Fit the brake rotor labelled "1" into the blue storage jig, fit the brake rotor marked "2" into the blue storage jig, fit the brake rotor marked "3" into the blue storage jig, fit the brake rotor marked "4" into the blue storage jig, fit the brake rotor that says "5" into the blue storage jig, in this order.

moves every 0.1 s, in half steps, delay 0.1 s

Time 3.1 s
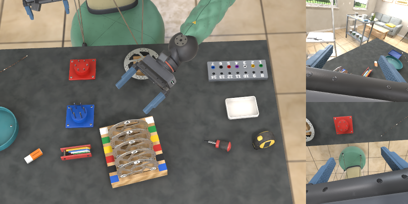C561 R394824518500600500402500481110e274785550 L466808426428523435434507575110e570770570

L513562536515530469500e470488481
L522560536517528471500e470490481
L530558536517524471500e470490481
L538552534517520471500e472494480
L539548531519516470500e472496480
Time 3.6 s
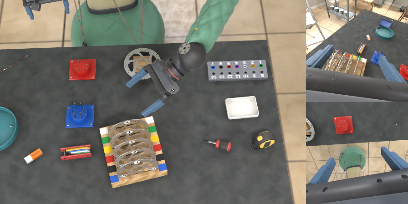C561 R394824518500600500402500481110e274785550 L470825435423550460460510591110e565764569

L540540527518514473500e474502480
L540534527516510475500e477500481
L539526523513508480500e479502483
L534520518510506483500e479504483
L526516514509504487500e481510482
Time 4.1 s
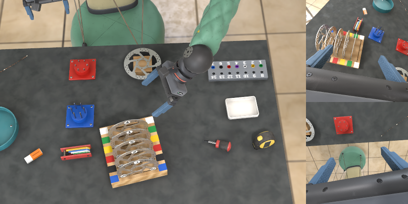C561 R394824518500600500402500481110e274785550 L480835441433571478472504596110e562760568

L517508510506504490500e483514482
L510502508e485514483
L505500505501500498500e488516485
Le488516485
hold
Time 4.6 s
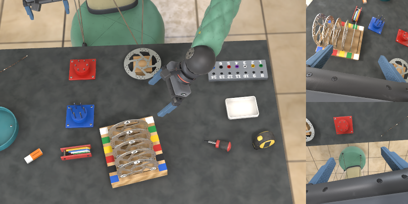C561 R394824518500600500402500481110e274785550 L484838443438577483475502597110e561759568

hold
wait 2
L503494503
L503492505
hold
hold
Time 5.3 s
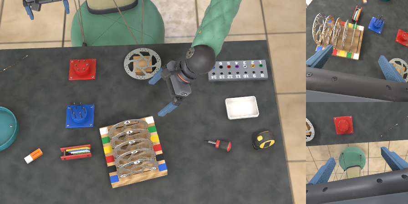C561 R394824518500600500402500481110e274785550 L484838443438577483475501597110e561759568

hold
L501506496500500500460
L501516489498500500460
L502534475498500500460
L503548464500500500460
L502558458500500500460
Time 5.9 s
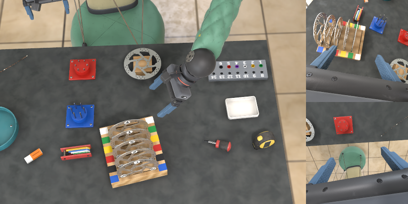C561 R394824518500600500402500481110e274785550 L484841441438577482475502597083e560762566

L502554460500500500460
L504544466498500500477
L502532475
L502522485
L502512493
